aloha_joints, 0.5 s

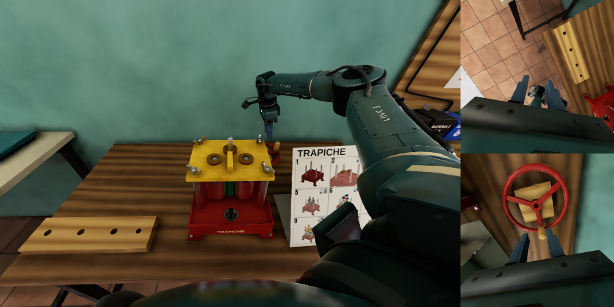R joints 103 49 -123 53 -78 83 119, 538 -506 155, -9 -15 -98, 88 -48 -1, 34. L joints 127 80 -90 128 -76 109 -112, 334 342 356, 25 8 -96, 34 -94 1, 34. Torso joints 326. Base. Head -32 40. Camera 102 -45 545, 66 -40 -64, -53 -85 0
[2.210, 1.402, -1.563, 2.227, -1.335, 1.896, -1.955, 0.31, 1.796, 0.857, -2.141, 0.928, -1.359, 1.442, 2.083, 0.31, 0.326, 0.000, 0.000, 0.000, -0.553, 0.692]

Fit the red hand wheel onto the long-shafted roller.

[2.210, 1.402, -1.563, 2.227, -1.335, 1.897, -1.956, 0.31, 1.679, 0.832, -2.135, 0.860, -1.356, 1.347, 2.060, 0.31, 0.326, 0.000, 0.000, 0.000, -0.553, 0.692]
